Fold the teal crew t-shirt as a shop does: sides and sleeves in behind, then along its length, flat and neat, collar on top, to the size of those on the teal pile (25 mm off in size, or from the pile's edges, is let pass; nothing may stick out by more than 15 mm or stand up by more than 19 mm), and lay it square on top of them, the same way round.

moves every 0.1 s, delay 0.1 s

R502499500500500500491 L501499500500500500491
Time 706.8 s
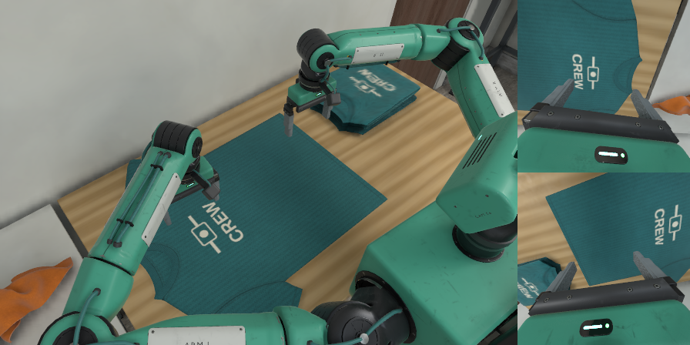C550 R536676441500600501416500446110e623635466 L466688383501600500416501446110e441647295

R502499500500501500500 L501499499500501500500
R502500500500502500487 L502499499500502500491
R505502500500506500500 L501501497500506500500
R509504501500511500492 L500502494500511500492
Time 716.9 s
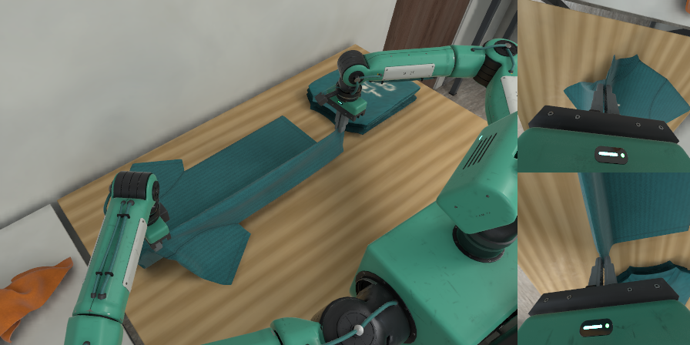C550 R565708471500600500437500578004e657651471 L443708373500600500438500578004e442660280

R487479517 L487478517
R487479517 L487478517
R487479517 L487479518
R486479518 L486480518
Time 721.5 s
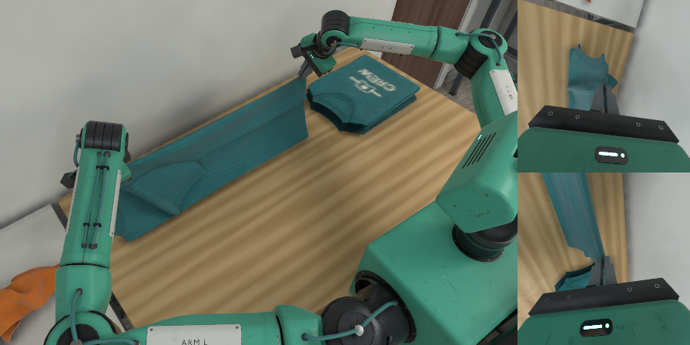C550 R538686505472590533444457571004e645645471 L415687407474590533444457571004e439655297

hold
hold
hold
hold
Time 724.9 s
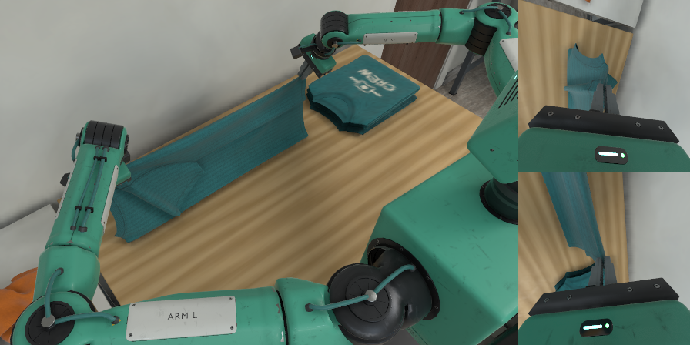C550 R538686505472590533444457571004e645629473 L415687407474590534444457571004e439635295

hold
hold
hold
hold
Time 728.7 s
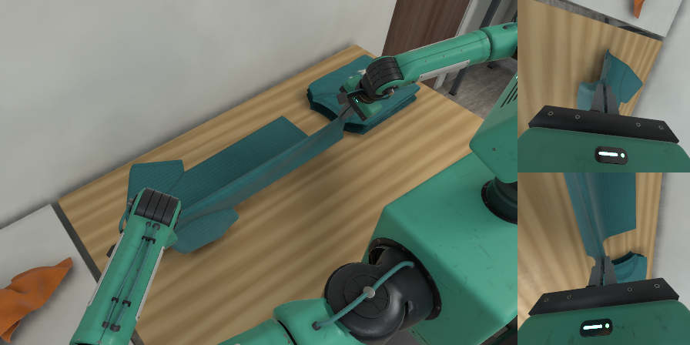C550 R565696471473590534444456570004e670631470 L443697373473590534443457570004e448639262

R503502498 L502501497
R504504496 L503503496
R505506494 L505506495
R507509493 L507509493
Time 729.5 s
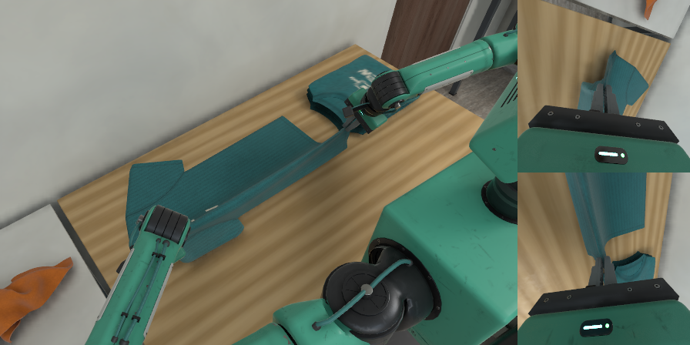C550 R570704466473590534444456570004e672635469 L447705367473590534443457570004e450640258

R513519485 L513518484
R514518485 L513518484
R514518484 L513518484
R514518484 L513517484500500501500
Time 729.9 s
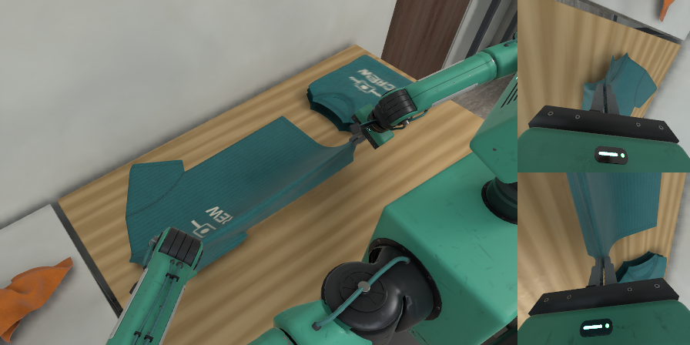C550 R575712459473590534444456570004e675640468 L452713361473590534443457570004e453640253

R514518483 L514517483
R515517483 L514517483
R515517483e504508498 L514517483
R515517483 L515516483
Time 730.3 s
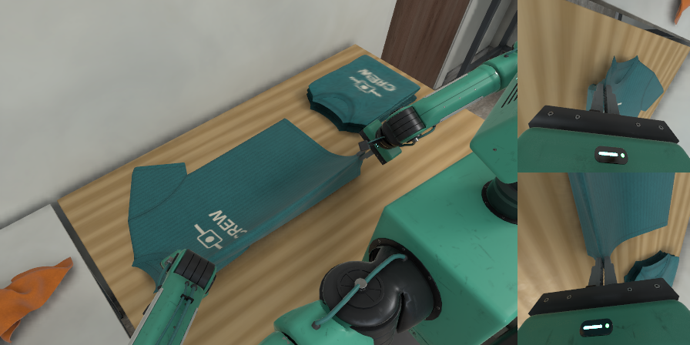C550 R581720452473590534444456570004e678645467 L458721354472590534444456570004e455640249

R514516483 L514516482
R515516483 L514516482
R515516483 L515516482
R515517482e503507499 L515516482e504502494
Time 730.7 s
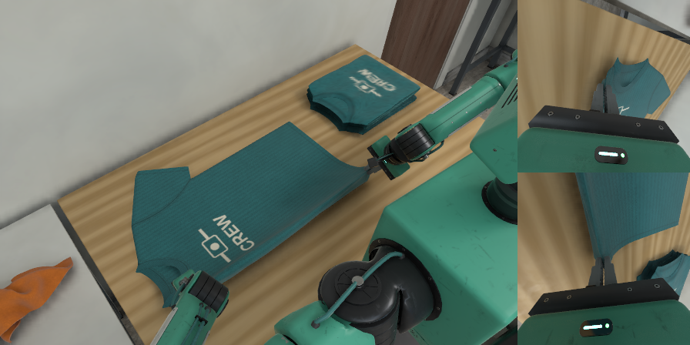C550 R587728444473590534444456570004e680650466 L464728346473590534444456570004e458639246

R515516482e503511497 L515515482
R514515483 L514515483
R514515484 L514515483
R513513485 L512512485
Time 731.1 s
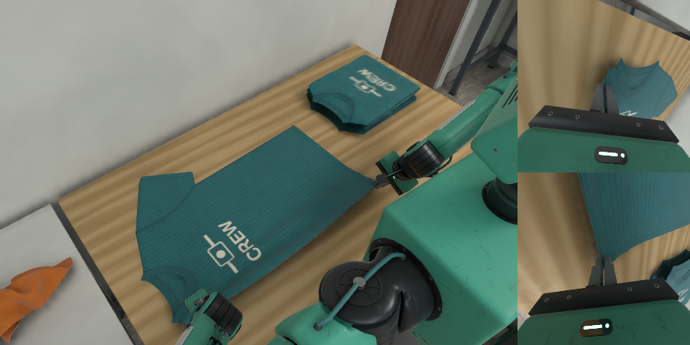C550 R592734438473590534444456570004e682655464 L469735339473590534444456570004e460640244

R511511487 L510510488
R509509490 L508509490
R507506493 L506506493
R505503495 L505504495
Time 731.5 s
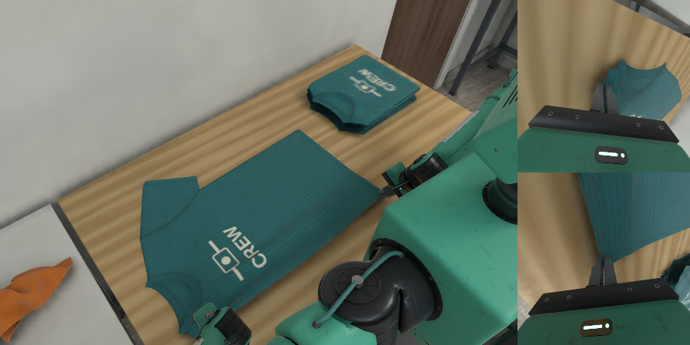C550 R597740432473590534444456570004e683660463 L474740334473590534443456570004e460639243

R503502497 L503502496
R502501498
hold
hold
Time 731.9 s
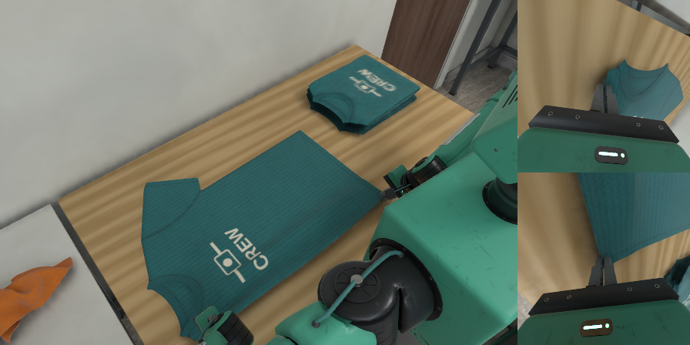C550 R598741431473590534444456570004e684661462 L475741333473590534443456570004e460639243

hold
hold
hold
R500499500
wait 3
R501500499499500500511 L501499499500501500512
R501500499499500500522 L501499499500501500523
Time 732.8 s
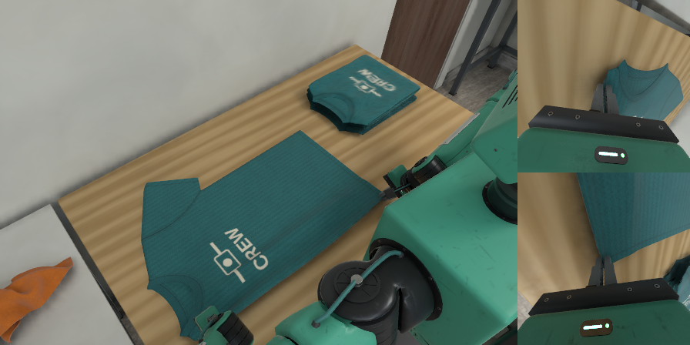C550 R597740431473590534444456570004e684661462 L475741333473590534443456570004e460639243

R501499499500500499500
R501498499499500499500 L502498499499500500500
R502497498498500498500 L503497498497500498500
R504497496496500497500 L504496497496500497500
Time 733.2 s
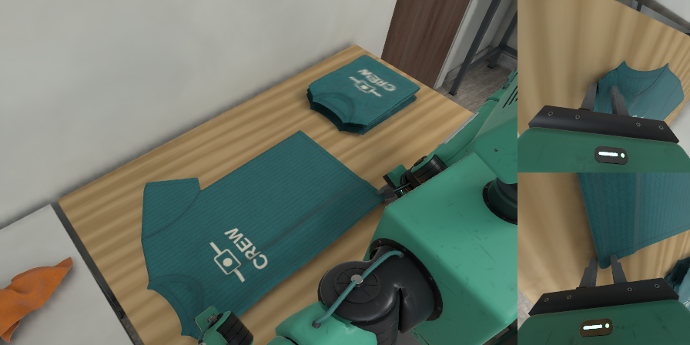C550 R597740431474591533444457571026e684660463 L475741332473590534444457571027e460639243

R505495494494500496500 L505495494494500496500
R506492494493500494503e497488504 L505492493493500494500
R506488494491500493500e494484504 L505489493491500492500e501496498
R505486494491500493500 L504487494491500492500e501494500
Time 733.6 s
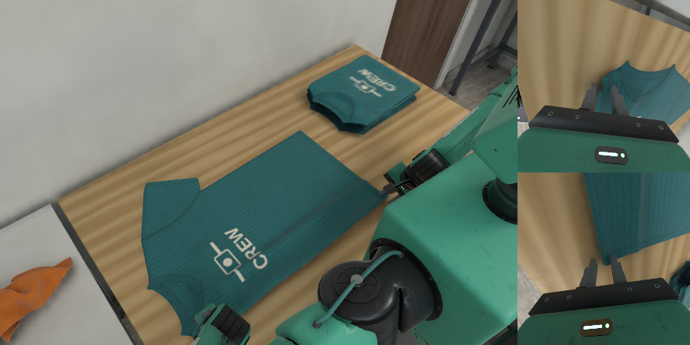C550 R599738429480595525441468574028e683657463 L476739330479594526442467574027e461638242

R503490496494500495500 L503491497494500495500e499498502
L502497499
hold
L501499499
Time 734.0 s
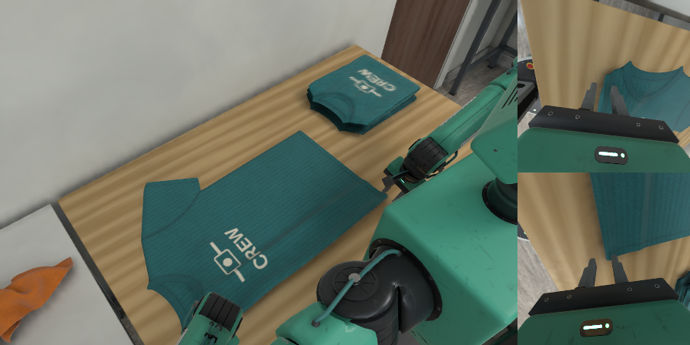C550 R600734427487598517439479576029e682652465 L477735329487598517440478577027e461637242

hold
hold
hold
hold
R501499499498500498500 L501498500498500498500
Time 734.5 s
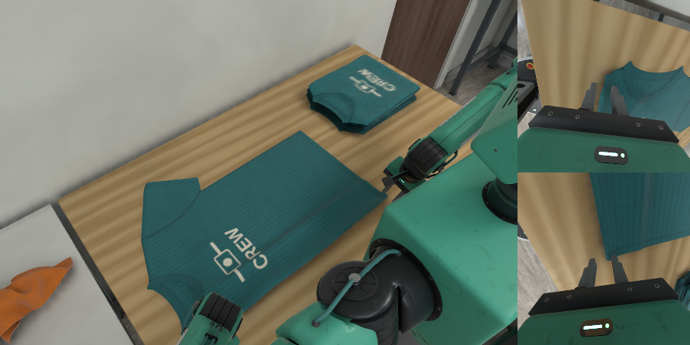C550 R600734427487598517439479576029e682652465 L477735329486598517440478577027e461637242

R501497500496500496500 L502496500496500496500
R499494502495500496500 L500493502495500496500
R496490504494500496500 L497490504494499496500
R491488510494500496500 L492488510494499495500
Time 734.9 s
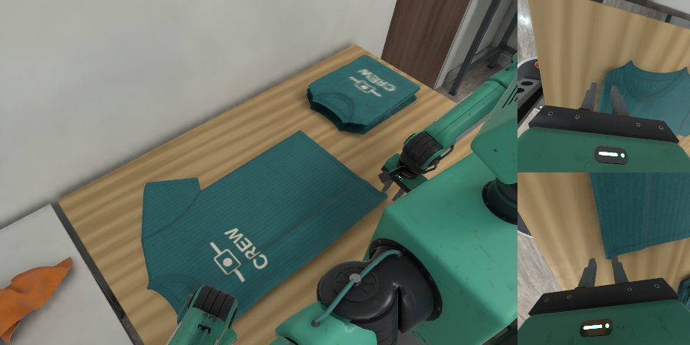C550 R600733427491599512438485577029e681651465 L477734329491599512439485578027e460637243

R487487516494500496508 L488487516494500495511
R482488521495500495500 L483488521495500496500
R478490525495500496517 L480490525495500496514
R477493527497500498500e481491506 L479492528
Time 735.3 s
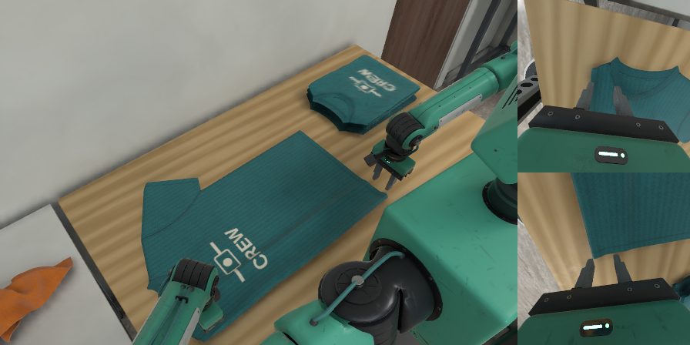C550 R595728434498600503438496578037e676646468 L472729336497600503438496578038e455640249

R477494528e483491506 L479494529499500499500
R477496528 L478496528
R477498528 L478497528
R476499528 L478498528e487502528
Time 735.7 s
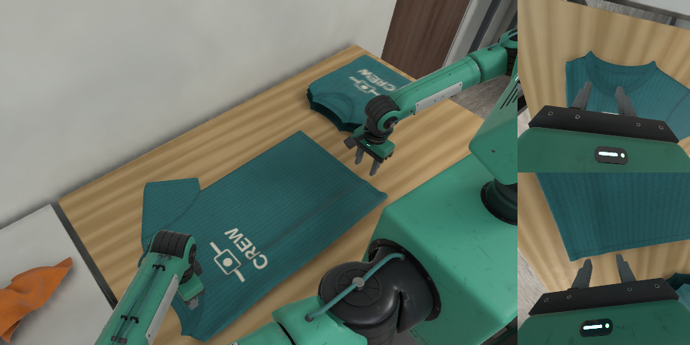C550 R583726448500600500437500578046e669643470 L461727350500600500438500578047e449643261

R476502528 L478501529
R477503528 L477503529
R477505528 L478505528
R478507527 L478506527
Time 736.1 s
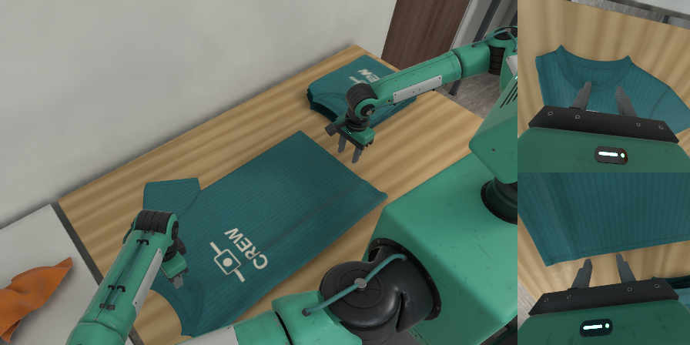C550 R572727461500600500438500578046e660643472 L451728363500600500438500578047e444645273

R478509527e476505502 L479508526
R479512526e474504502 L480511526
R480514524e476508501 L481514525
R483516520e479512500 L484516520
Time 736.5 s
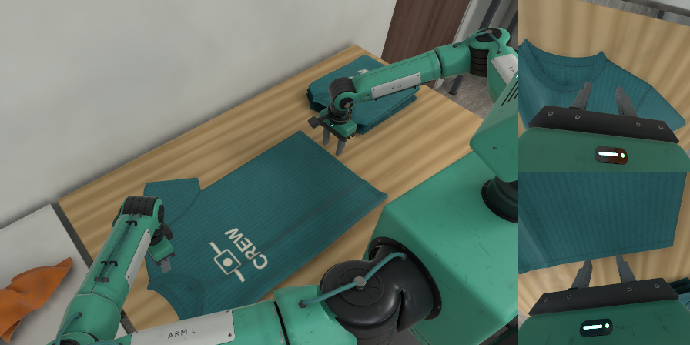C550 R563731471500600500438500578046e650645473 L442732373500600500438500578047e441647285

R487515516 L488514516
R493513511 L493513510
R496509507 L495509506
R498505503 L498504503
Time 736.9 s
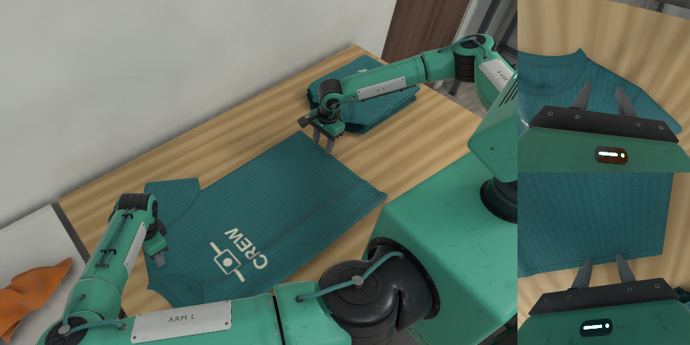C550 R557739479500600500438500578046e643649473 L436739381500600500438500578047e440650293

R500502501 L500501501
R501500500
hold
L501499500
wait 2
R501502500 L501502499
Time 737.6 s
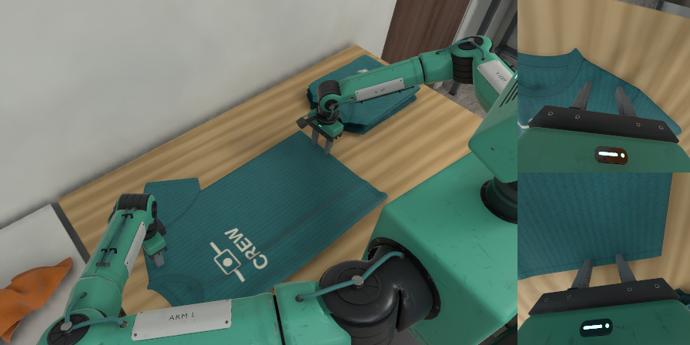C550 R556740480500600500438500578046e642650473 L435740382500600500438500578047e440651295

R501505500 L501505499
R501507499 L501506500
R501506499 L501505500
R501504499 L501503500
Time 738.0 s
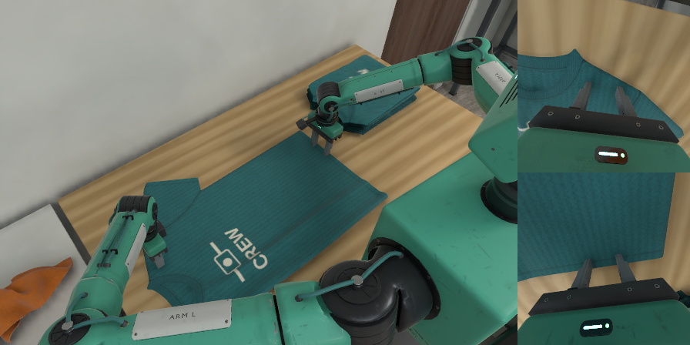C550 R556742480500600500438500578046e642651473 L435742382500600500438500578047e440652295

R501503500 L501502500
R501503500 L502501500
R501503500 L501502499
L501502499
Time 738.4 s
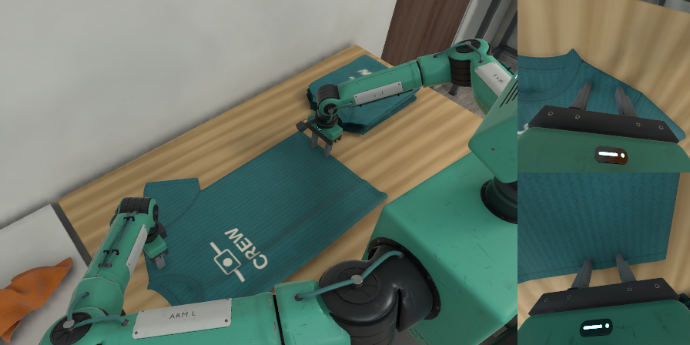C550 R556744480500600500438500578046e641652473 L435744382500600500438500578047e440653296

L501503499
hold
L501502499
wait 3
R501502500500500500492 L501502499500500500490
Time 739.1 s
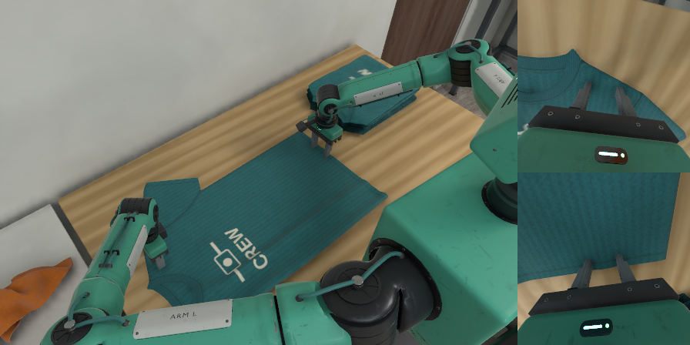C550 R556744480500600500438500578046e641653473 L435744382500600500438500578047e440653296

L501502499500500500490
hold
L501502499500500500504
R501502499500500500495 L501502499500500500497
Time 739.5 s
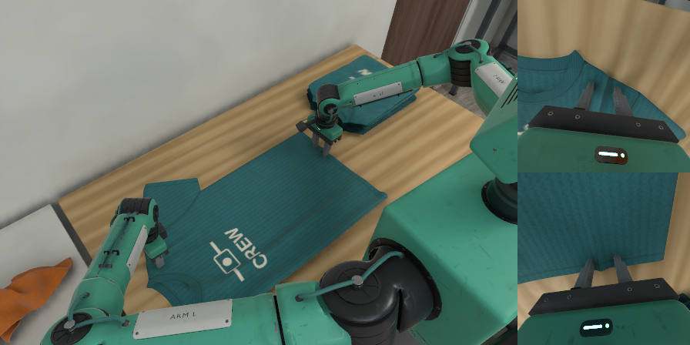C550 R556744480500600500437500578038e641653473 L435744382500600501438500578041e440653296

hold
hold
hold
R501502500500500500494 L501502499499500500493
hold
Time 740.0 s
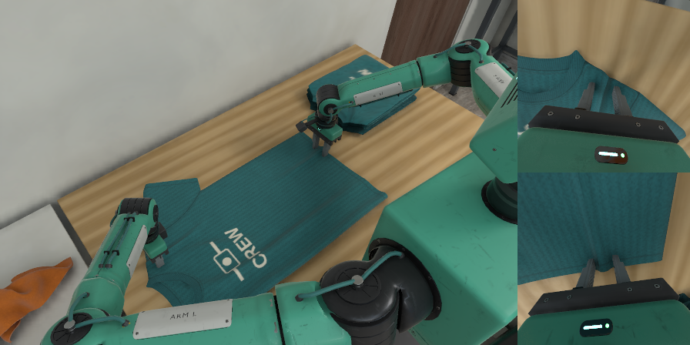C550 R556744480500600500437500578034e641652473 L436744382500600501438500578034e440653296

hold
hold
R502503500500500500494 L500501499500500501494
L500502499
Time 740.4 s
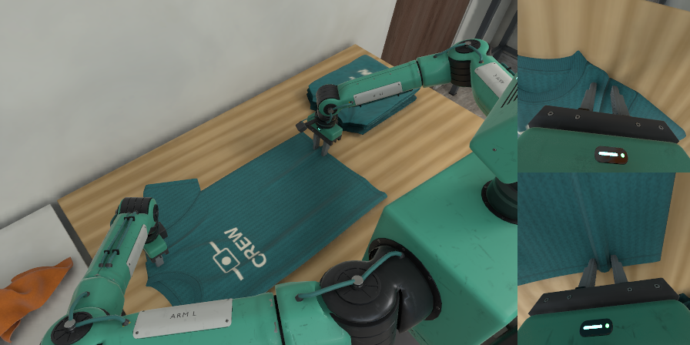C550 R556744480500600500437500578022e641652473 L436744382500600500438500578022e440653296

R502502499
hold
R501502500500500500495 L501502499500500500495
hold
R501503500
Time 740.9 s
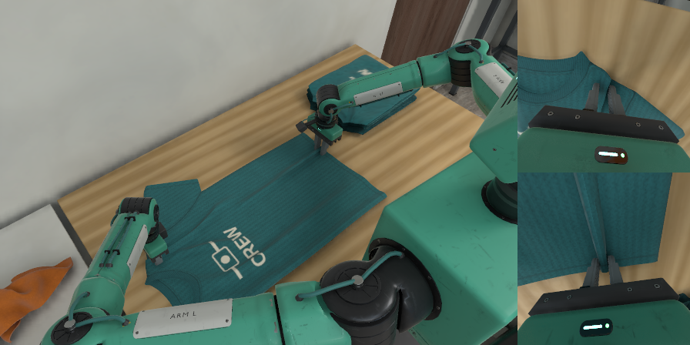C550 R556744480500600500437500578018e641652473 L435744382500600500438500578018e440653296

hold
R502502500500500500493 L501502499500499500493
hold
hold
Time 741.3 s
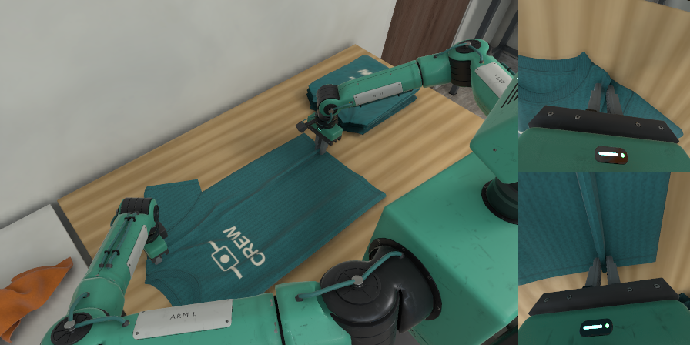C550 R556744480500600500437500578011e641652473 L436744382500600501437499578012e440653296

R501503500
R501503500500500500494 L500502499499500500494
R502502500500500500494 L500502499499500500494
hold
hold
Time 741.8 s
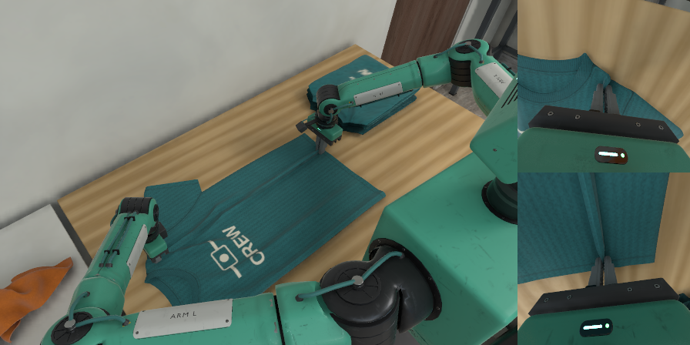C550 R556744480500600500437500578004e641653473 L435744382500600500437500578004e440653296

R501503500
hold
hold
R501502500
hold
hold
hold
hold
R501503500
hold
hold
R501502500
hold
hold
hold
hold
R501503500
hold
R501502500
hold
hold
hold
R501503500
hold
R501502500
hold
hold
hold
hold
R501503500
hold
hold
R501502500
hold
hold
hold
hold
R501503500
hold
hold
R501502500
hold
hold
hold
hold
R501503500
hold
hold
R501502500
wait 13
R502501500 L501501498
R502499499 L501499498
R503494498 L502494497
R504487497 L503487496
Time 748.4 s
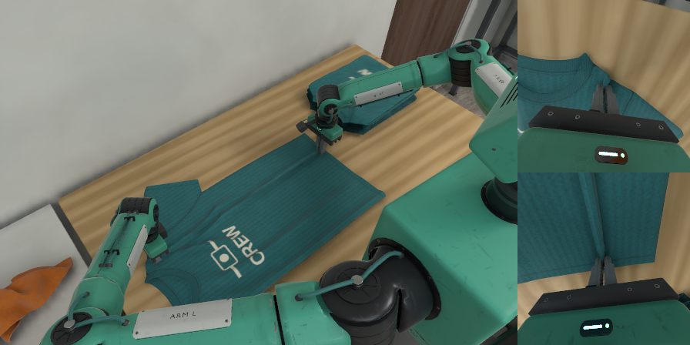C550 R556743480500600500437500578004e641652473 L436744382500600500437500578004e440653296

R506479494 L505479494
R508475492 L507475492
R509474491499500500500 L508473490
R509474491 L509474490500501500500
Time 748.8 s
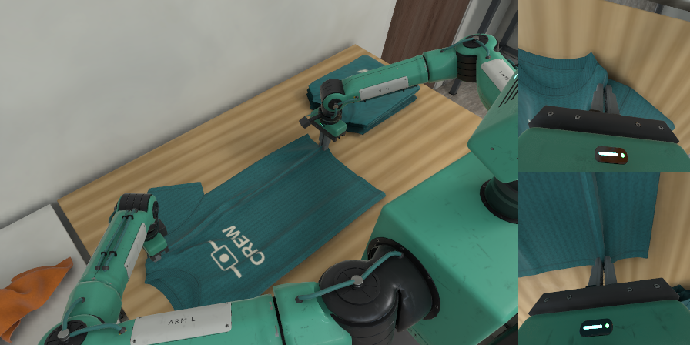C550 R558736478500600501437499578004e645648473 L437737380500600500437500578004e440650291

R510475490 L509474489
R510475489 L509475489
R511476489 L510476488
R510477489 L510477488
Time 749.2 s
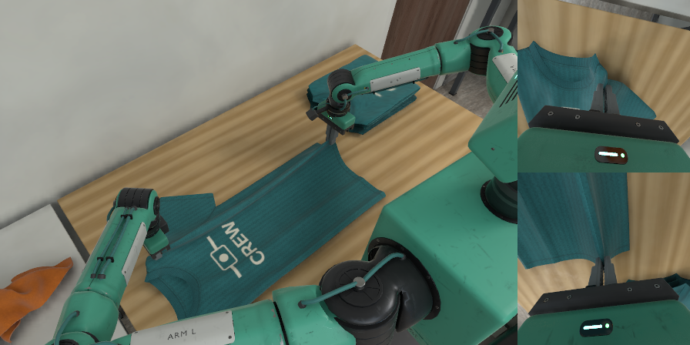C550 R561726474500600500437500578004e651643473 L440727376500600500438500578004e441647284

R509482490 L509481490
R507486492 L507486492
R505492496 L504491495
R503496498 L502495497
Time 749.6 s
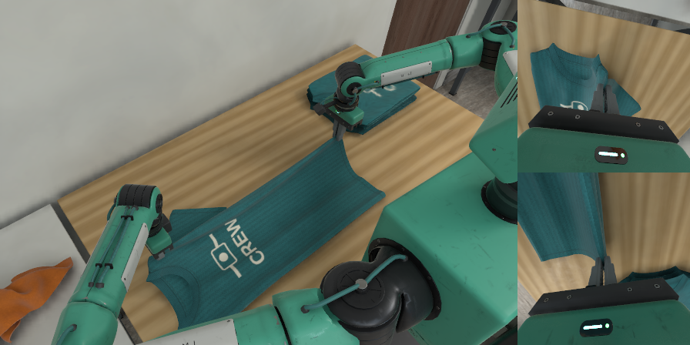C550 R565717469500600500437500578004e655639473 L444718371500600500438500579004e442644279

R502498499
hold
hold
hold
